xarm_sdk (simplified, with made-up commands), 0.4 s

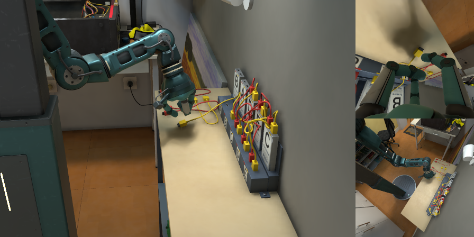R 224 -431 59, 31 -19 -93, 92 29 25, 27, tips 0 15 119, 22 13 153, -22 13 152. Base. Camera -957 -283 688, 87 -10 -48, -11 -99 0
arm.set_servo_cartesian([223.6, -431.4, 58.5, 165.0, 15.6, 103.3])
arm.set_gripper_position(158)
arm.move_thumb(0.0, 15.0, 119.5)
arm.move_index(22.1, 12.7, 152.7)
arm.move_middle(-22.1, 12.7, 152.4)
base.move(0.0, 0.0, 0.0)

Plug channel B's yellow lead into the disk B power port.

arm.set_servo_cartesian([225.1, -428.0, 37.8, 152.8, 4.5, 97.5])
arm.set_gripper_position(156)
arm.move_thumb(0.0, 15.2, 119.3)
arm.move_index(22.6, 12.4, 152.0)
arm.move_middle(-22.4, 12.6, 152.3)
base.move(0.1, 0.0, 0.0)
